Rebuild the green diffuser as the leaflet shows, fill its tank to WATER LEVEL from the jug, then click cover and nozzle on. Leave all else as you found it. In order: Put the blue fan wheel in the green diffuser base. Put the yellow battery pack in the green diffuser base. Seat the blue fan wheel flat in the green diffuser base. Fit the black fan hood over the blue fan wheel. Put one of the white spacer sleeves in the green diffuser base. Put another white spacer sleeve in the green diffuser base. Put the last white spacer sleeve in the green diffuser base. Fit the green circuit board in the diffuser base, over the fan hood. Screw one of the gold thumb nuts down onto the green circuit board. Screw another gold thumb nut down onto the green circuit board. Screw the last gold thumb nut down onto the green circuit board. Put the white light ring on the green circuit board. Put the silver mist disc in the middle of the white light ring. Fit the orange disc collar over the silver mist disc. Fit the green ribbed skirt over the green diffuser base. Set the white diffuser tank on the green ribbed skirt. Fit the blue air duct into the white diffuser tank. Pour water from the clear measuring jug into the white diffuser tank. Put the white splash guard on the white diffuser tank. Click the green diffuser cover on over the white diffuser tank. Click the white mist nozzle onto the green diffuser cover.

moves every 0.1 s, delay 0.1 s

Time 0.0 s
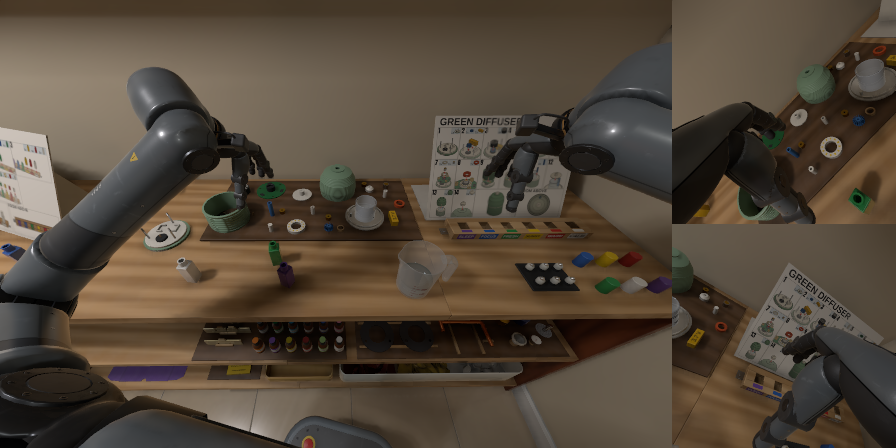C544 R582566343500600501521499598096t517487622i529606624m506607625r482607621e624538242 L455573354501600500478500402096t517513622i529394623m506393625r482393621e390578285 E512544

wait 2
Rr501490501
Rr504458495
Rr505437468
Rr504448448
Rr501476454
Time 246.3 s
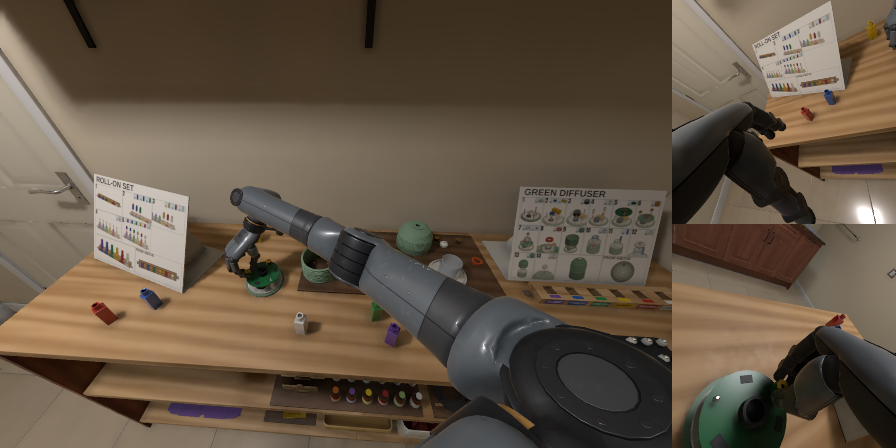C538 R432635363499600500422500438009t516533623i525559624m506558625r486543556e510574319 L363580267500600500542500409096t517513622i529394623m506393625r482393621e389592181 E475538

hold
hold
hold
R500502499
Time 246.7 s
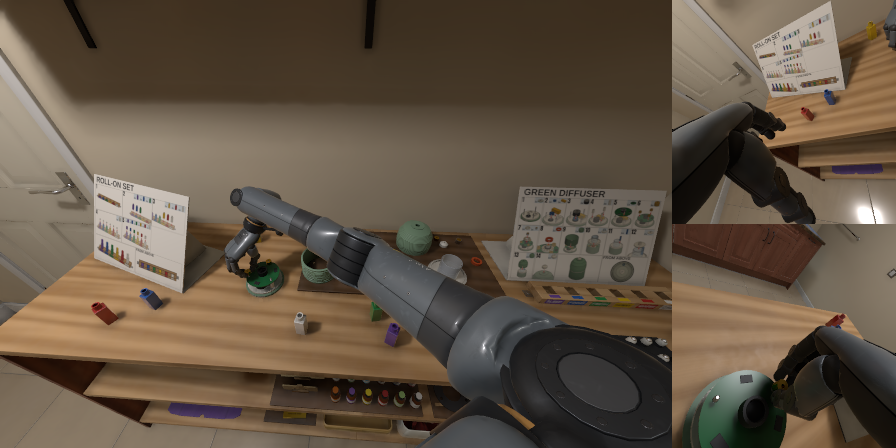C538 R432635364499600500422500438009t516533623i525559624m506558625r486543556e509574319 L363580267500600500542500409096t517513622i529394623m506393625r482393621e389592181 E475538

hold
R501502499
R502502499t503513496i500494498
R503502500
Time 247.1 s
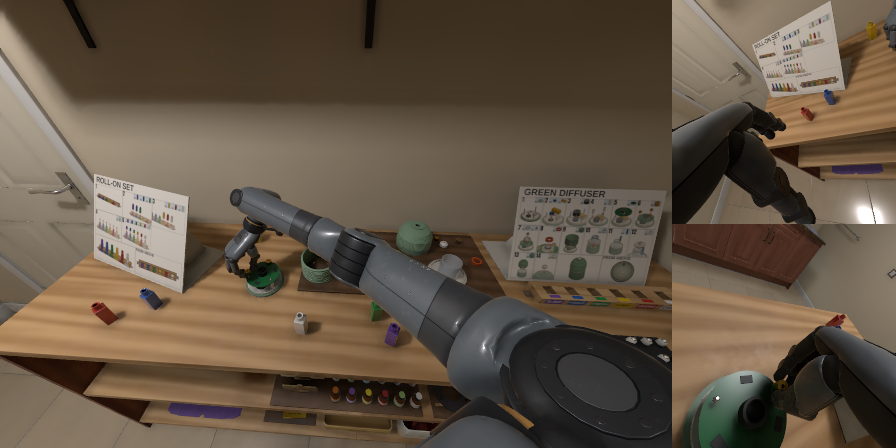C538 R432635363499600500422500438009t515533623i525559624m506558625r486543556e510575319 L363580267500600500542500409096t517513622i529394623m506393625r482393621e389592181 E475538

R503502501
R501500502
R500499503
R499499502
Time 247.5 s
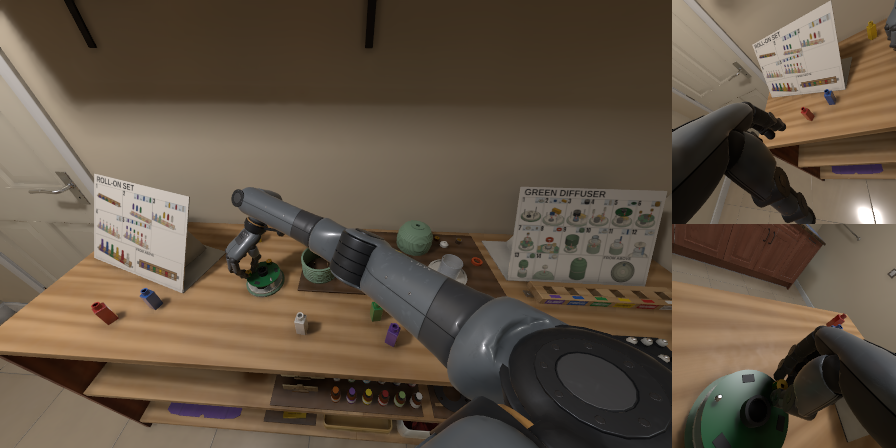C538 R432636364499600500422500438009t516534623i525560624m506558625r486543556e510574319 L363580267500600500542500409096t517513622i529394623m506393625r482393621e389592181 E475538

R498500501
R498500500
R498499499
R499500498
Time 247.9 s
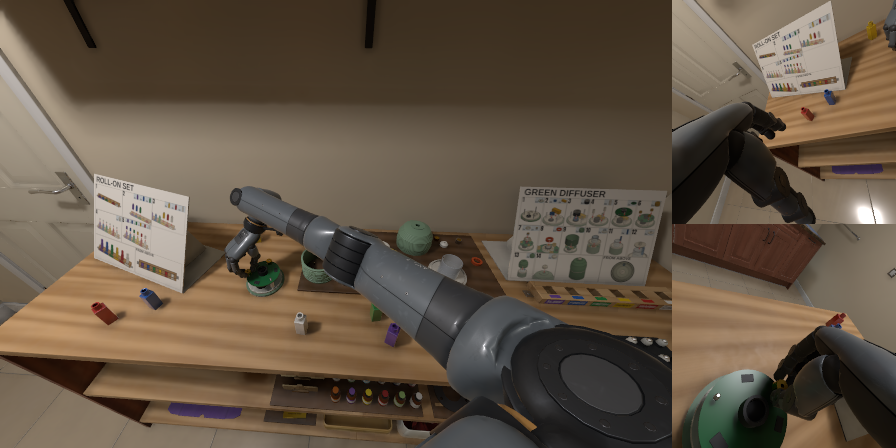C538 R432636364500600500422500438009t517533623i525560624m506558625r486543556e507573318 L363580267500600500542500409096t517513622i529394623m506393625r482393621e389592181 E475538

R500500497
R501500497
R502500499
hold
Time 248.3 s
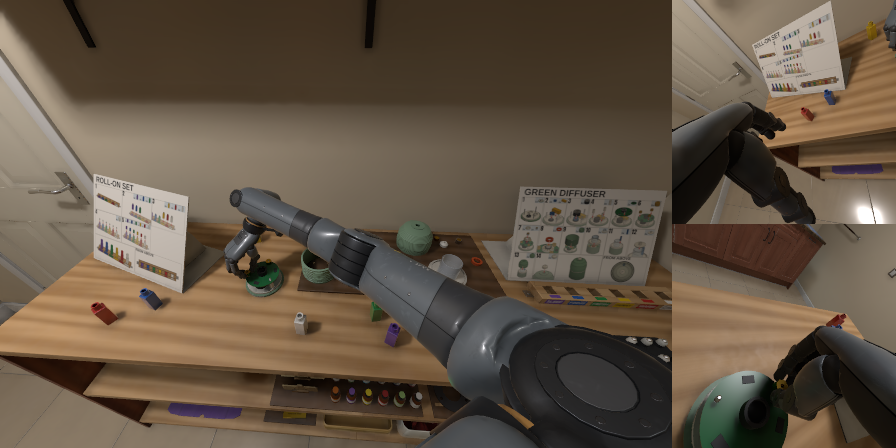C538 R432636363500600500422500438009t517533623i525560624m506558625r486543556e510575319 L363580267500600500542500409096t517513622i529394623m506393625r482393621e389592181 E475538

R501500501
hold
hold
R500502500
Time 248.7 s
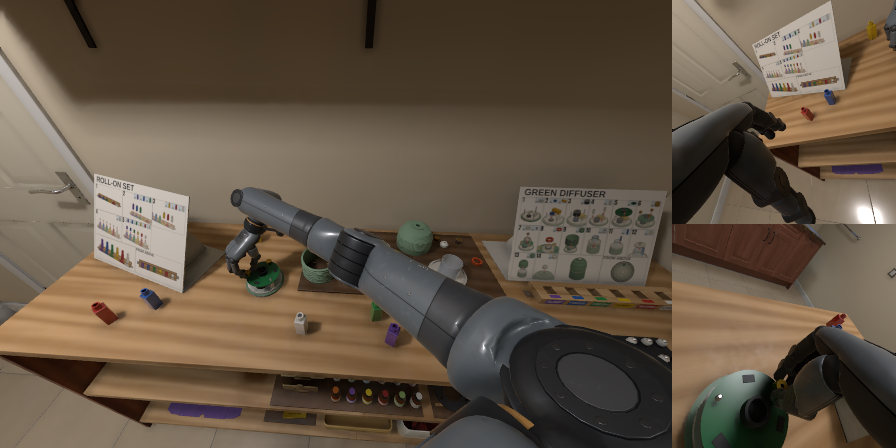C538 R432636364500600500422500438009t517533623i525560624m506558625r486543556e510575319 L363580267500600500542500409096t517513622i529394623m506393625r482393621e390592181 E475538

R500504500
R500504500
R500503501500501500500
R500501501500509500500
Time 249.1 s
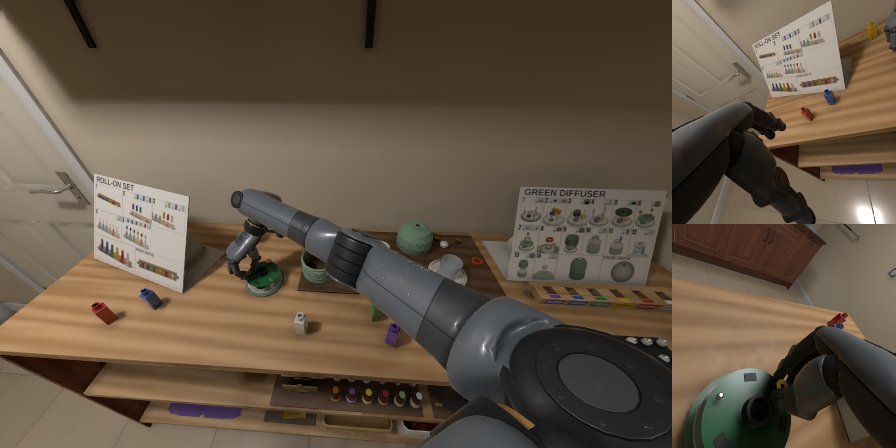C538 R432637364500600500422500438009t517533623i525560624m506558625r486543556e509574318 L363580267500600500542500409096t517513622i529394623m506393625r482393621e390592181 E475538

R501500500500517500500
R502501500500519500500
R501501500500520500500
R501501500500523500500
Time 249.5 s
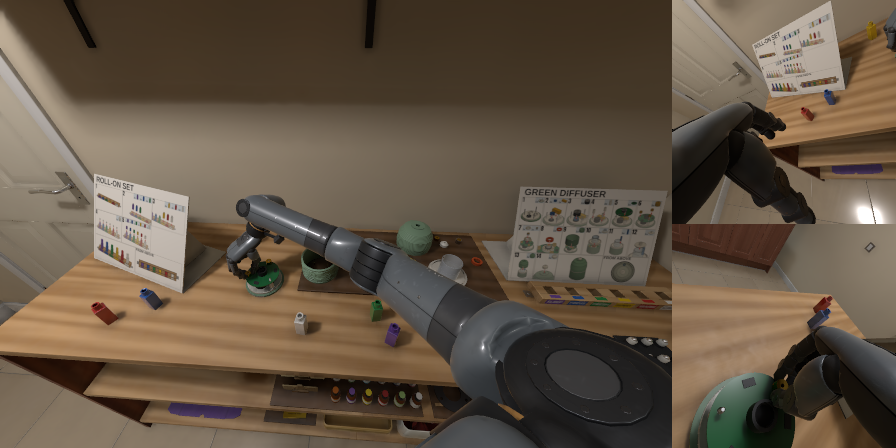C538 R432637364500600500409500458009t516534623i525560624m506558625r486543556e519582320 L363580267500600500542500409096t517513622i529394623m506393625r482393621e389592181 E475538

R501501500500532499500
R501501500500543499500
R501501499500548500500
R501502499500550501500
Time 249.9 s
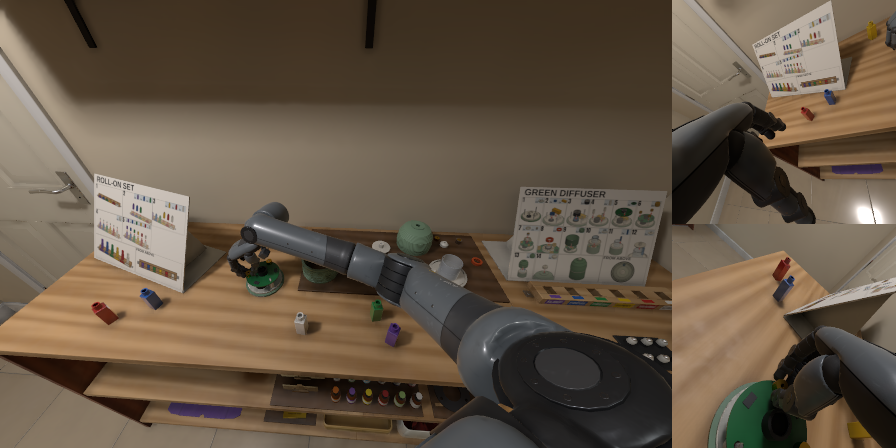C538 R432637364501600500402501521009t516534623i525560624m506558625r486543556e535594319 L363580267500600500542500409096t517513622i529394623m506393625r482393621e389592181 E475538

R500502499500551500500
R500501500501552500500
R500501500501552500500
R500501500501551499500e468505485
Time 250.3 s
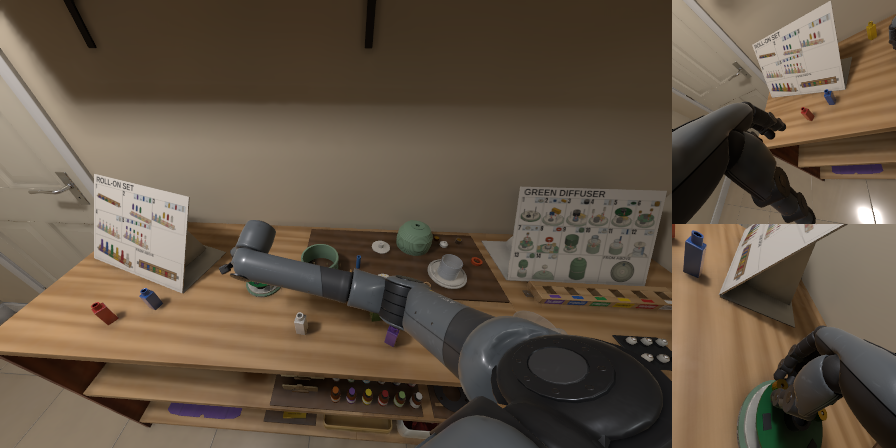C538 R432637364499600500445500584009t517534623i525560624m506558625r486543556e531602312 L363580267500600500542500409096t517513622i529394623m506393625r482393621e389592181 E475538

R500502500500551499500e464492493
R500501501500551499500
R500501501500552499500e451484487
R500501501500550498500
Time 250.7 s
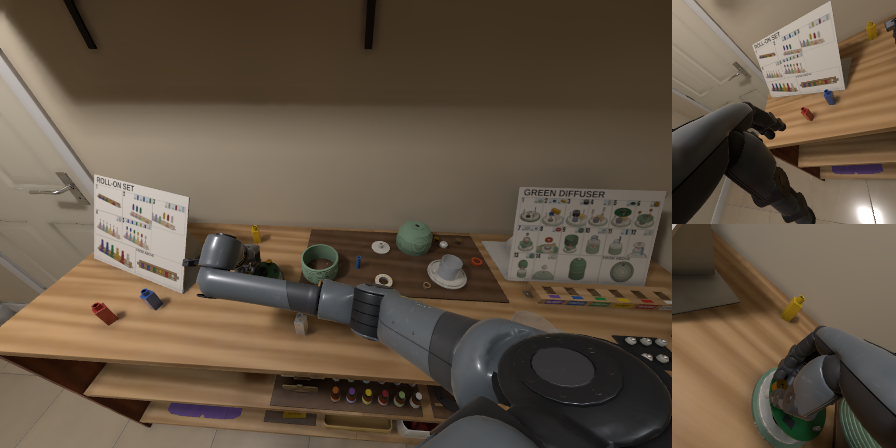C538 R432637364498600499519501598009t517533623i525559624m506558624r486543556e513598307 L363580268500600500542500409096t517513622i529394623m506393625r482393621e389593181 E475538

R500500500501532498500e466480491
hold
R501500500500502500500
hold
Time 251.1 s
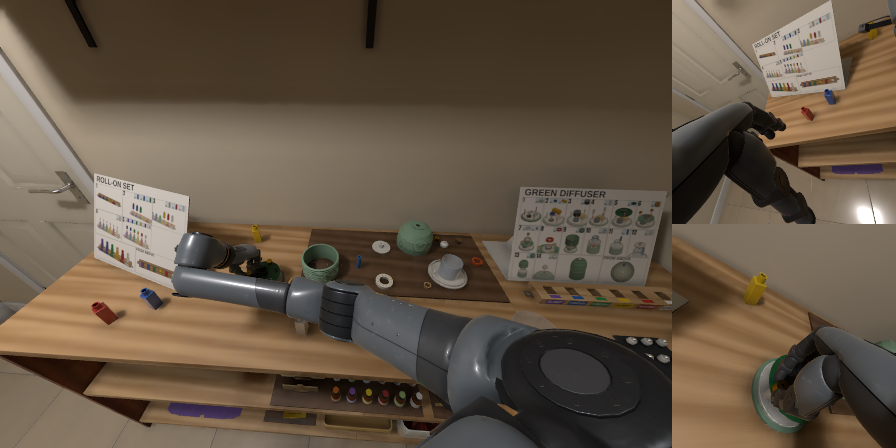C538 R432637363500600500546500589009t516533623i525559624m506558625r486543556e505592305 L363580267500600500542500409096t517513622i529394623m506393625r482393621e390592181 E475538

hold
hold
Rt502510498i500495499
R501500500t501504499i500498499m500498499
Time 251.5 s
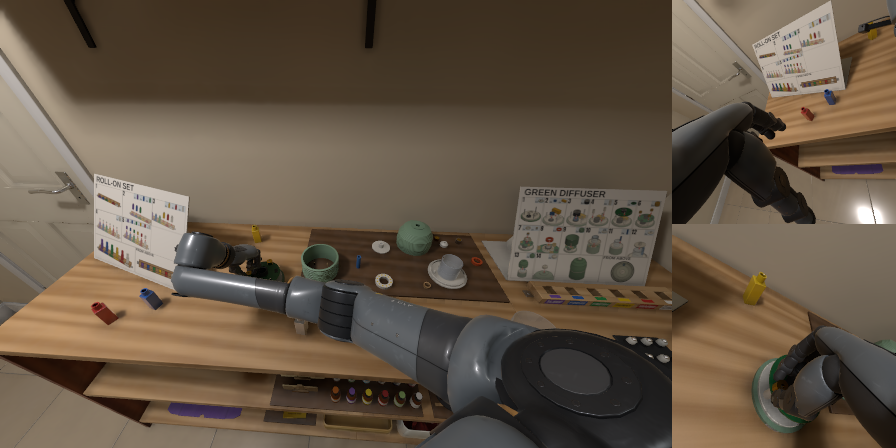C538 R432637364500600500546500589009t516533623i525559624m506558625r486543556e504592305 L363580267500600500542500409096t517513622i529394623m506393625r482393621e390592181 E475538

Rt500499500i500501500m500501500
Rt500499500
Rt500498500i500502500m500502500
Rt500498500i500502500m500503500
Rt500497500i500503500m500504500
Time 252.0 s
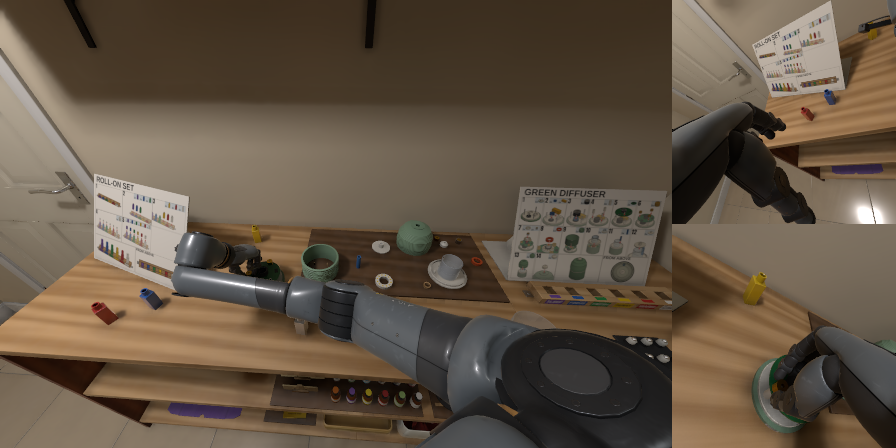C538 R432637364500600500546500589014t516531624i525562624m506559624r486543556e504592305 L363580267500600500542500409096t517513622i529394623m506393625r482393621e390592181 E475538

Rt500499500m500504500
Ri500501500
Rm500504501
hold
R501499500
R501499500500498500500
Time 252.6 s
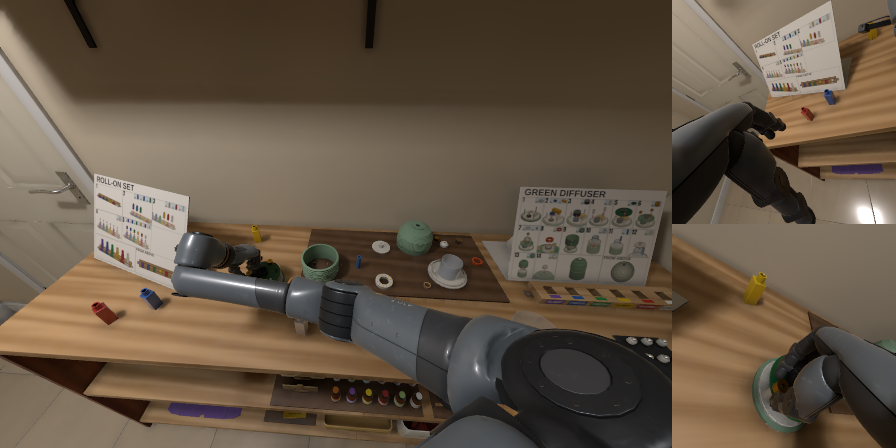C538 R432637363500600500546500589017t516529624i525564624m506563624r486543556e504592305 L363580267500600500542500409096t517513622i529394623m506393625r482393621e390592181 E475538

R501499501500481500500
R500498501500460500500
R501497500499451501500t501500500m500501500r500498504e551514519
R501496499499449501500r500497506
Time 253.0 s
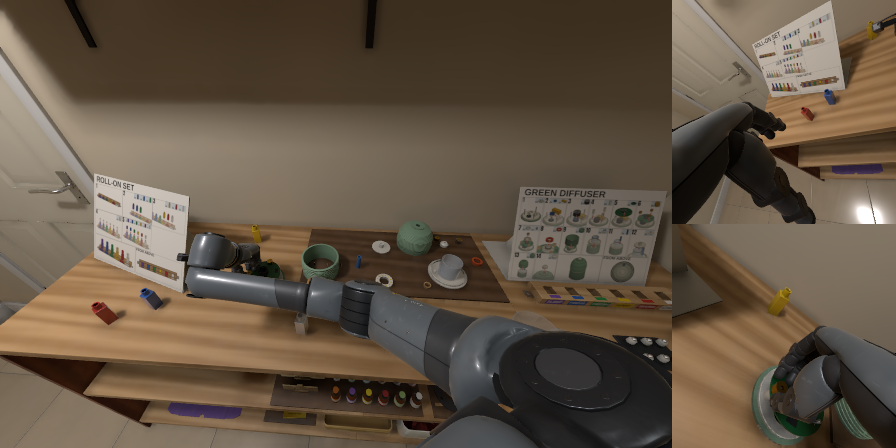C538 R432636364500600500499500600018t516529624i525564624m506565625r486543557e519598310 L363580267500600500542500409096t517513622i529394623m506393625r482393621e390592181 E475538

R500498498500449501500i500501500r500497507
R500499499500449501500r500499506
R500499499499449501500m500499500r500500504e531488516
R500499500499449501500
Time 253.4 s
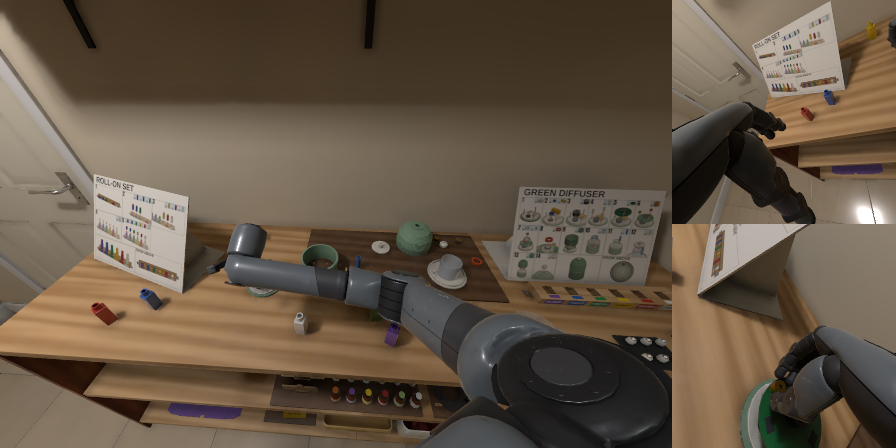C538 R432636363501600500436500577019t517530623i525564624m506565625r487540565e532598315 L363580267500600500542500409096t517513622i529394623m506393625r482393621e390593181 E475538

R500498501499450501500r500500502
R500497501499451501500r500500501
R500498501499452501500
R500498501500452501500
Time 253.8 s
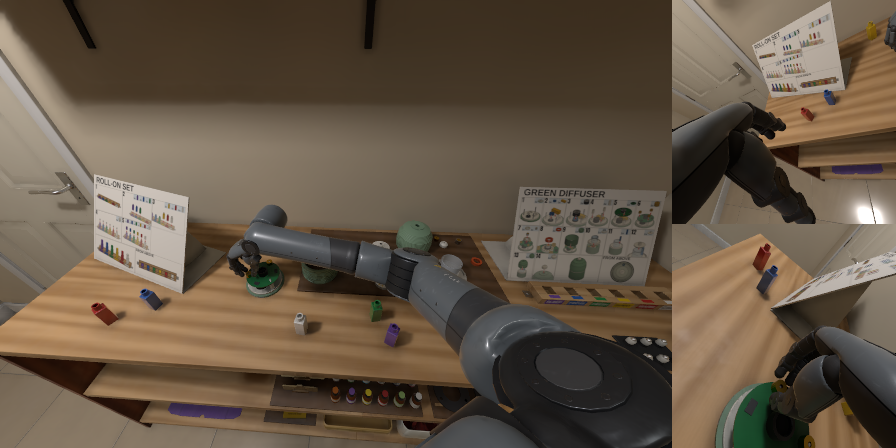C538 R432636363501600500400501503018t517530623i525565624m506564625r487540567e535587323 L363580267500600500542500409096t517513622i529394623m506393625r482393621e389593181 E475538

R499498500499458502500t500499500
R499499500499469502500
R499500500499475501500t500498500
R500500500500477500500t500499500
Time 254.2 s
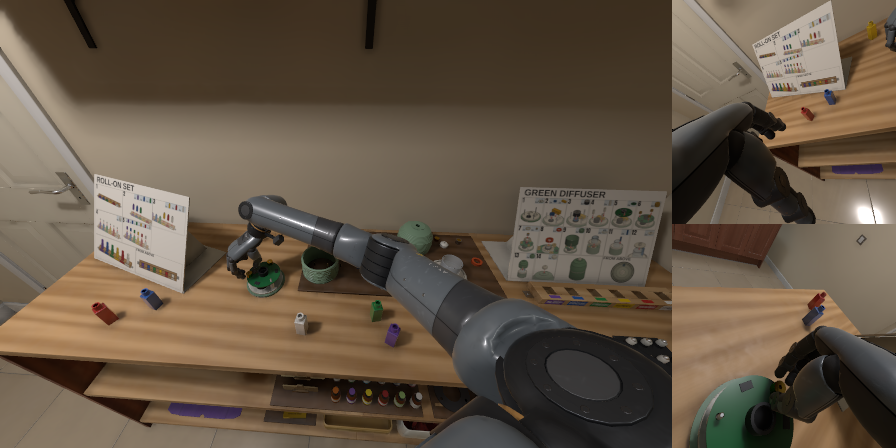C538 R432636364499600500412499453018t517530623i525565624m506564625r487540567e520579322 L363580267500600500542500409096t517513622i529394623m506393625r482393621e390593181 E475538

R500500500500481500500
R500502499500490500500
R499503499
hold
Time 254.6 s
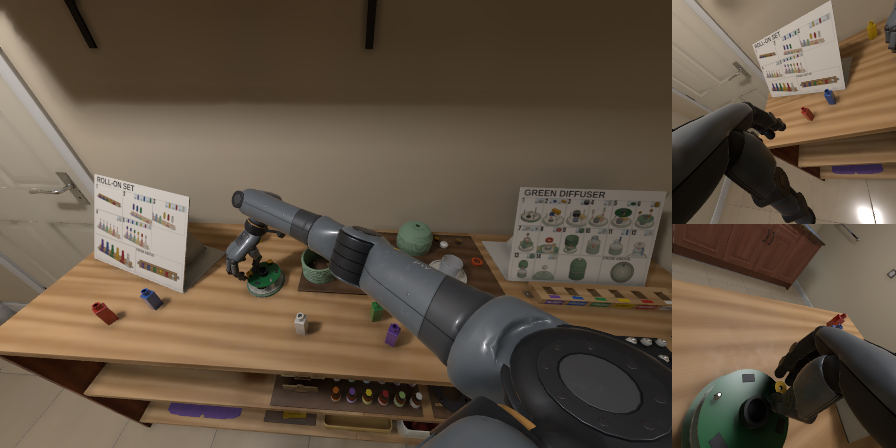C538 R432637363499600500422499438019t517529623i525565624m506564625r487540567e509573319 L363581267500600500542500409096t517513622i529394623m506393625r482393621e390593181 E475538

hold
hold
hold
Rt500504500i500496500m500495499
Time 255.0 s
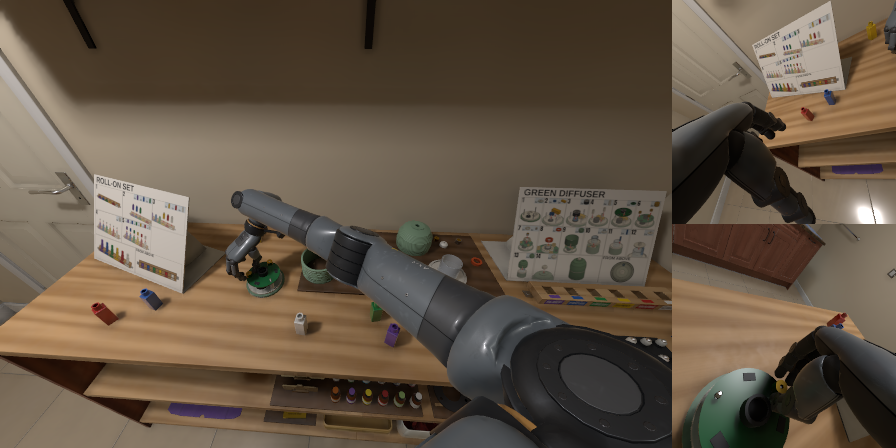C538 R432637364499600500422499438019t517529623i525565624m506564625r487540567e509573319 L363580267500600500542500409096t517513622i529394623m506393625r482393621e390593181 E475538

hold
Rt500504500i500496500m500495500
Rt500499500i500496500m500496500
Ri500501500m500496500
